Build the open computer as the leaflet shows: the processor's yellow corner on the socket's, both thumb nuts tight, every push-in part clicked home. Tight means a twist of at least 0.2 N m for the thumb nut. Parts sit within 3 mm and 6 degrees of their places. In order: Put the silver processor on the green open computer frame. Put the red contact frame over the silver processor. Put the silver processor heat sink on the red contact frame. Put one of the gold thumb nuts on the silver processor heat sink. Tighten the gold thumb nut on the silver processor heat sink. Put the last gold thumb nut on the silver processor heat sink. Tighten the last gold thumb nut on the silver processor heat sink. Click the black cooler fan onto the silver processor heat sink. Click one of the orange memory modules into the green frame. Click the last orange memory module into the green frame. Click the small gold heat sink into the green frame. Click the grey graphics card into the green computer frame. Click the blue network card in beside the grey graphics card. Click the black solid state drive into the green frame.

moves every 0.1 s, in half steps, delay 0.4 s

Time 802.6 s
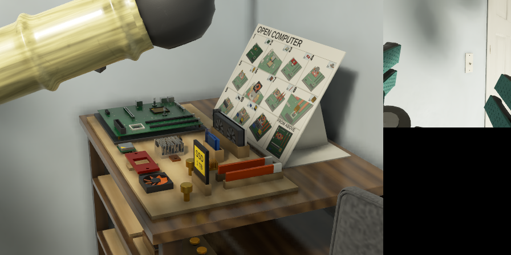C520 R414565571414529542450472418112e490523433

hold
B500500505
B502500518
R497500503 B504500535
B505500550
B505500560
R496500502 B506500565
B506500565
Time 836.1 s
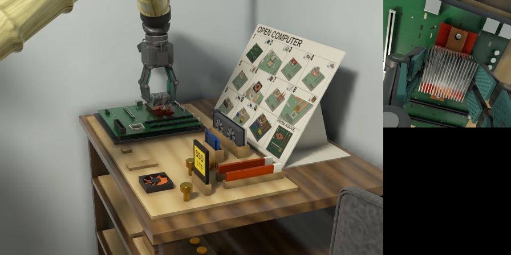C520 R473613632500600499593500537064e465503524

R500486500
R500482500
R500482500
R499482499
R499482499
R500482500
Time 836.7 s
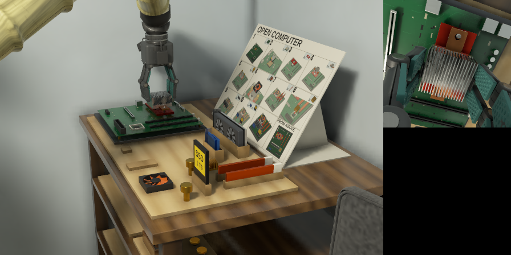C520 R473611632500600499593500537064e465502524

hold
R499498501
hold
R499500499
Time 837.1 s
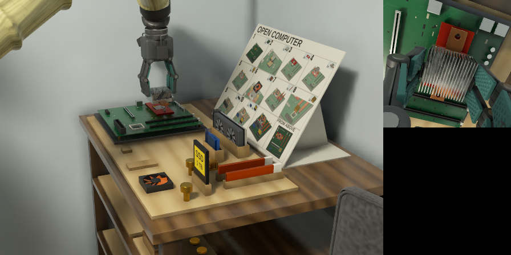C520 R473608631500600499593500537064e464500523

hold
hold
hold
R500502500499502499500
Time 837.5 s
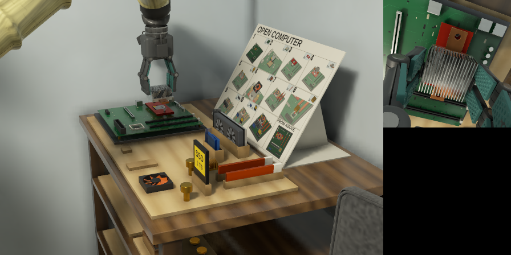C520 R473607632500600499593500537064e464500523

R500506500
R499510501
R500510500
R500510500
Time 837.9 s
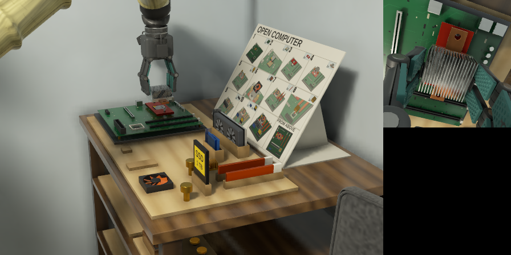C520 R473607632500600499593500537064e464500523

R500510500
R500510500
R499510499
R499510499
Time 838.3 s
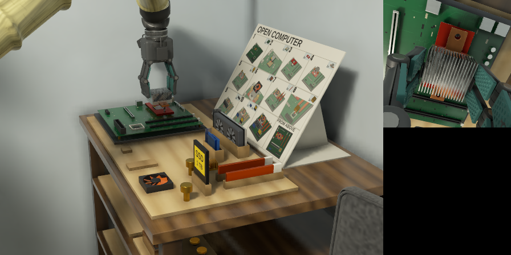C520 R473610632501600499593500536064e464501524

R499510499
R500510500
hold
R500500500
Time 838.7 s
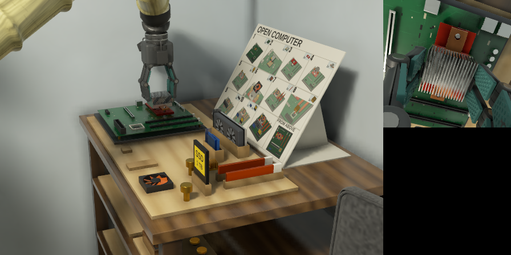C520 R473613632501600499593500536064e464502525

hold
hold
hold
hold
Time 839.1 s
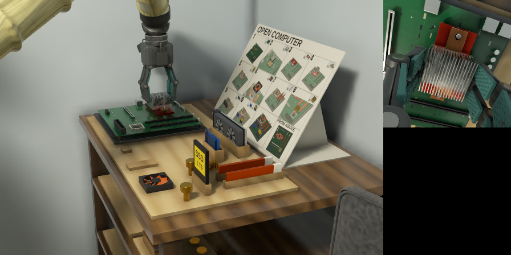C520 R473613632501600499593500536064e464503525

hold
R500500500500500500510
hold
hold
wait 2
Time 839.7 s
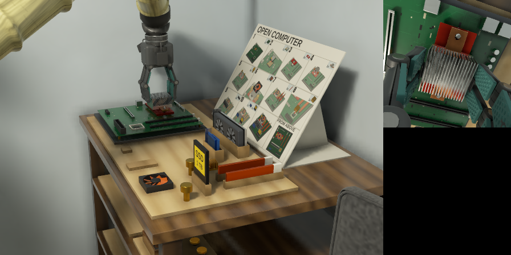C520 R473613632501600499593500536064e464502525

R500484494
R502462486
R510454457
R518460423
R523476400
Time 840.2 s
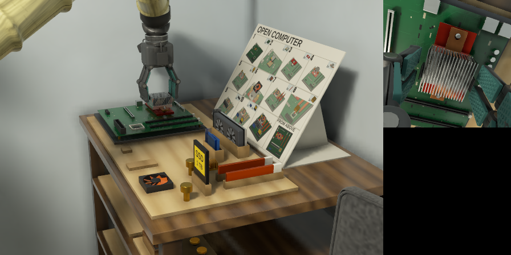C520 R473613632501600499593500536074e464502524

R527492390e536460410
R527504388
R527506388
R525506386499500501500
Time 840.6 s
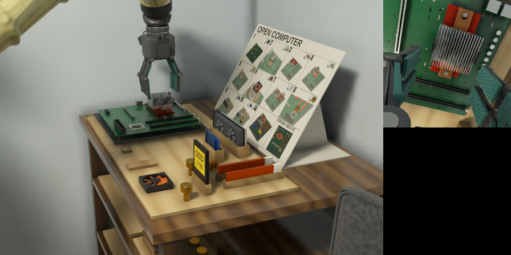C520 R475605622501600499593499536074e466494516

R525504386e527480404
R527506385
R528506386499500501500
R527504388
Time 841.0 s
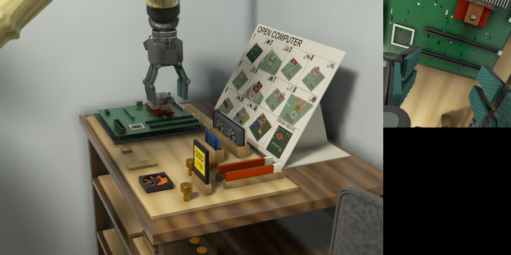C520 R481605598501600500593499536074e472486496

R527504388e517492400
R525506389e516496399
R527506390e510498402
R523508403e508500413
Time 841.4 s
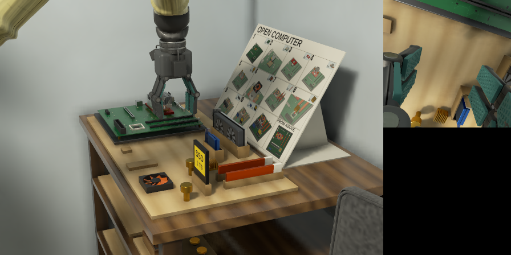C520 R487606570500600500593500536074e478480469

R518512420
R513516443
R508520466
R504516484
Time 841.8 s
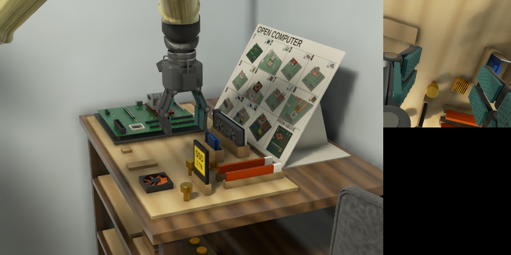C520 R492607549500600500593500537074e480480452

hold
R500500500
hold
R500500500500500500463
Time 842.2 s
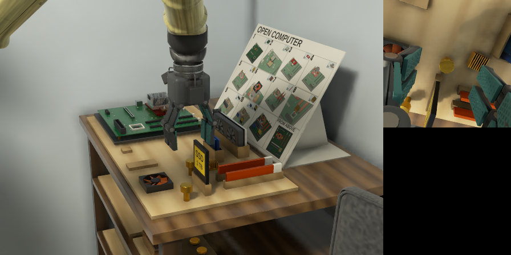C520 R495611535500600500593500537074e481481441

R500506500
R501512501
R501518501
R500518500
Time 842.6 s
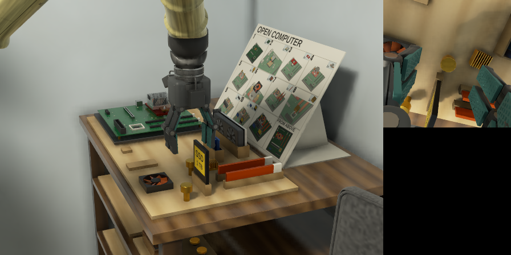C520 R495612535500600499593500536074e481481441

R499518501
R499518501
R500522500
R499528499
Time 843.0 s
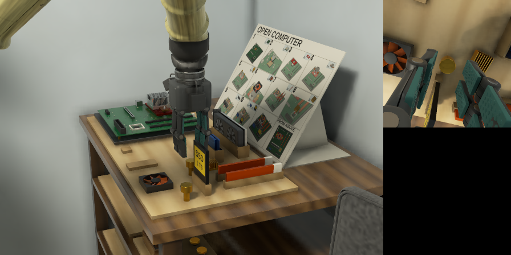C520 R496615535500600499593500536037e482482443

R499522499
hold
hold
hold
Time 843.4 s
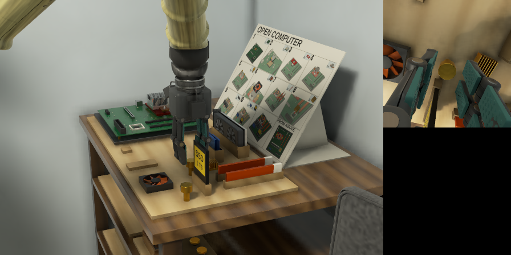C520 R496619535500600499593500536037e483483446

hold
R499500501500500500463
hold
hold
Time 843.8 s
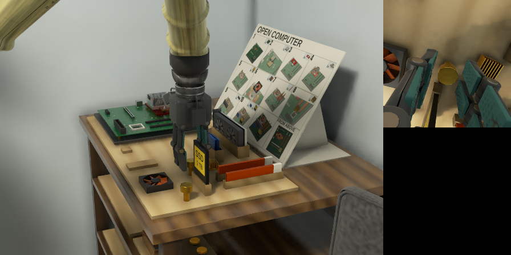C520 R496622535500600499593500536037e484484447

hold
hold
hold
R500494503e505506491
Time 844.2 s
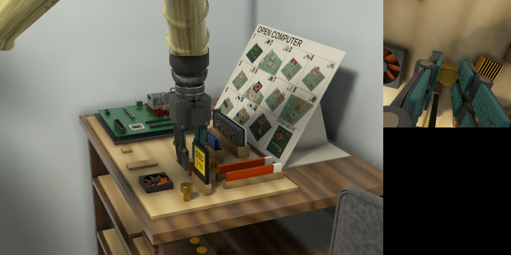C520 R496622535500600499593500536022e484484447

R499478507500496500500e502502486
R494464521500484500500e498496493
R485460557500462500500
R477464588500444500500
R473474607500432500500
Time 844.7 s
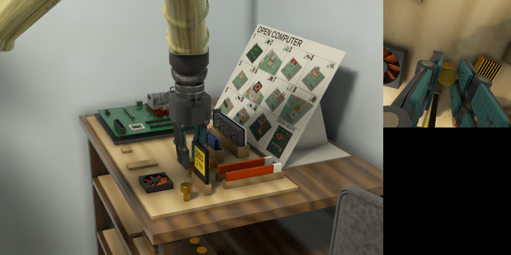C520 R496620536500600500593500538022e484484446

R471480613501426501500
R471482615501426501500e516536576
R471480615503426500500e512538577
R471482615503426500500e506536580
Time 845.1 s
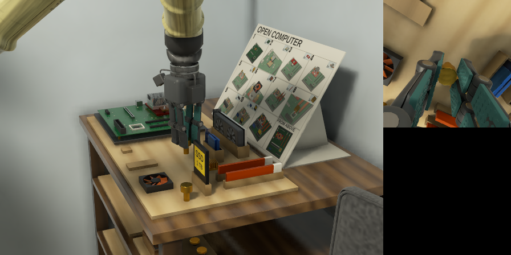C520 R492612553500600499572501570021e485486455

R469482614503426500500e502536582
R469482614503426500500e498536584
R472482614501426499500e494538585
R472480614501426499500
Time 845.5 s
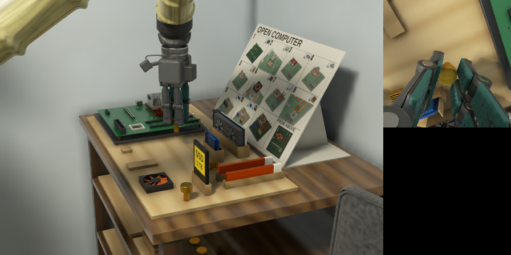C520 R485608578500600499523501597021e488494472

R471480615503426500500
R471482615503426500500
R471482613501426499500
R471484613501426499500e470548590
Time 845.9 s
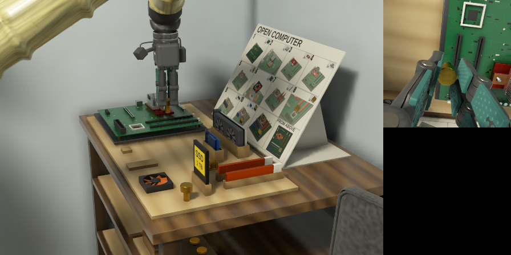C520 R479604603500600499467501594021e486502492

R473490607501432499500e468552586
R478508590501442499500
R483522567503456500500
R490532537503474500500
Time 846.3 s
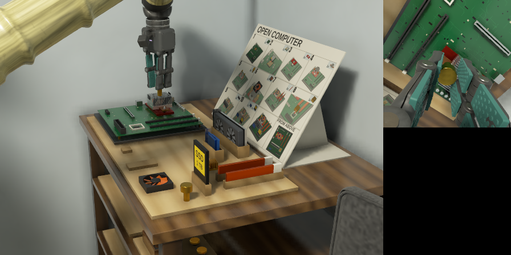C520 R473599627500600499422500562021e480512512

R496530516501488499500
R500518503
hold
hold
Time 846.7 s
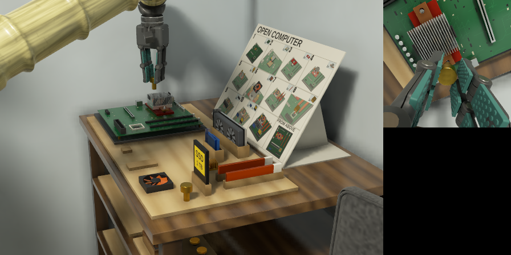C520 R469603642499600499406500533021e475521525

hold
R500502500
R499506499
R499510499501502499500
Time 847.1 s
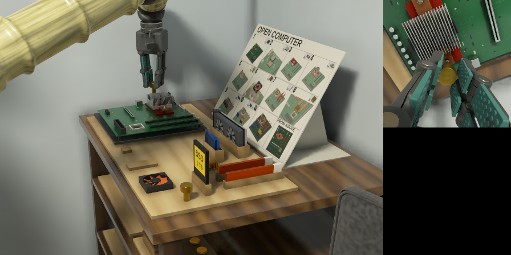C520 R469606643500600499405500531021e475522526

R500510497
R499510499
R500510500
R500512500
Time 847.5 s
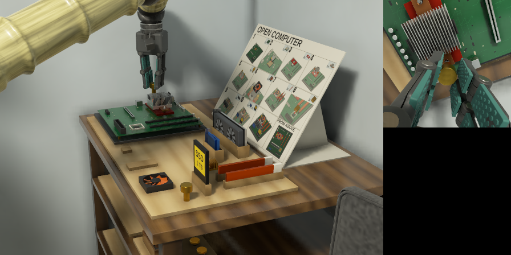C520 R469607643500600499405500531021e475522526

R500510500
R499512499
hold
R500500500
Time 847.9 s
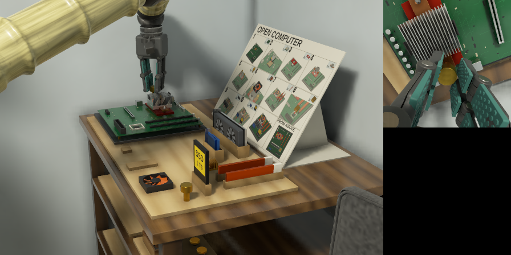C520 R469609643501600500405501532021e475523526

hold
hold
hold
hold
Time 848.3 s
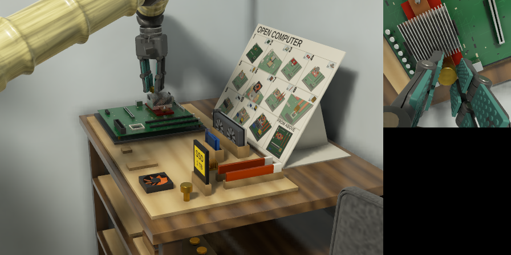C520 R469609643501600500405501532021e475523527

hold
hold
R500496500
R500494500
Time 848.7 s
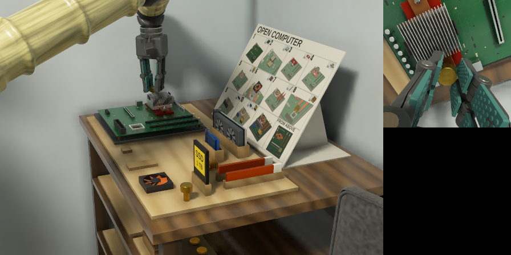C520 R469609643501600500405501532021e475523526

R500490500
R499488499
R499488499
R499490501
R499490501
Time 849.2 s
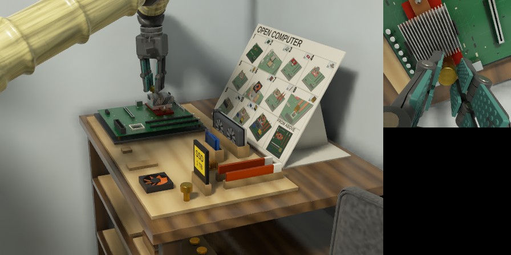C520 R469609643501600500405501532021e475522526

hold
R500500500
hold
R500500500
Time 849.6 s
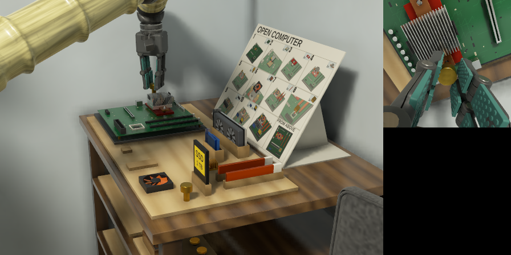C520 R469607643501600500405501532021e475521526

hold
hold
hold
hold
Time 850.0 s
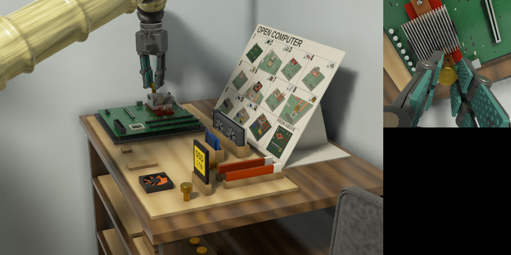C520 R469606643501600500405501532021e475521526

R500504500499498501500
R500508500
R499510501
R497510500
R499510499
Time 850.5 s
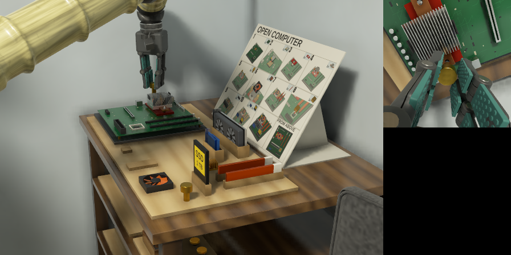C520 R469606643501600500405501532021e475521526

R499512499
R499512499
R499512499
R500514500
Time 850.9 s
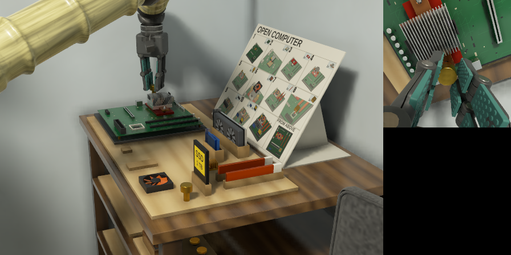C520 R469609643500600499405500531021e475522527

R500500500
hold
hold
hold
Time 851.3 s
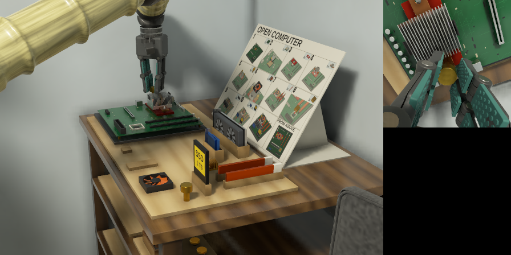C520 R469609643501600499405501531021e475523527

hold
hold
R499498499
R499496499
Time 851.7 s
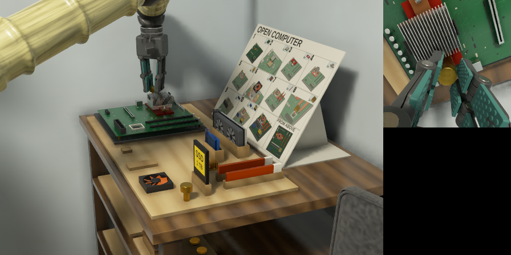C520 R469609643500600499405500531021e475523527

R500492500
R500490500
R500488500
R499490501
R499490501
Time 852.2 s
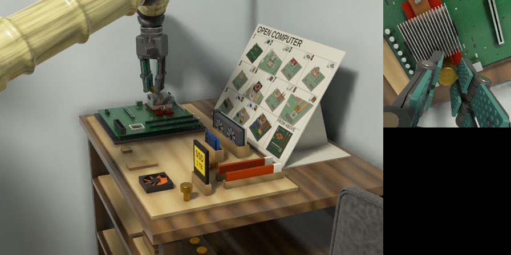C520 R469609643500600500405500531021e475522527

R499490499
R499494499
hold
hold
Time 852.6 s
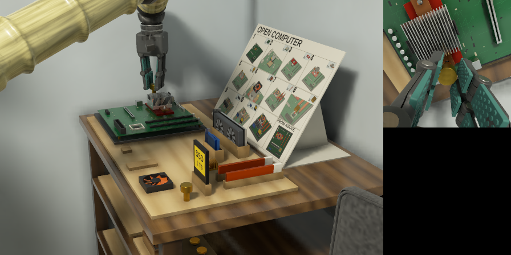C520 R469607643500600499405500531021e474522526

hold
R500502500
R500506500
R500510500
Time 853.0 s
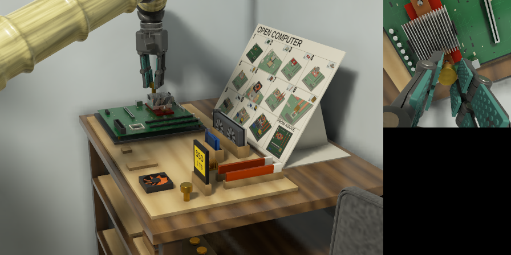C520 R469606643500600499405500531021e474521526

R500512500
R500512500
R500510500
R500510500
R499512499
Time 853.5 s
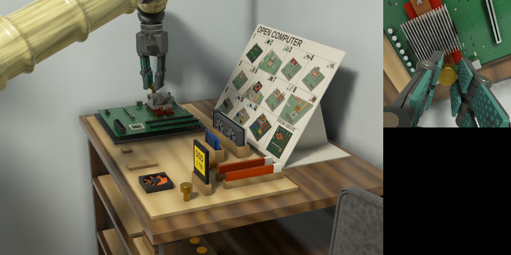C520 R469607643500600499405500531021e474521526

R499514499
R500500500
hold
hold
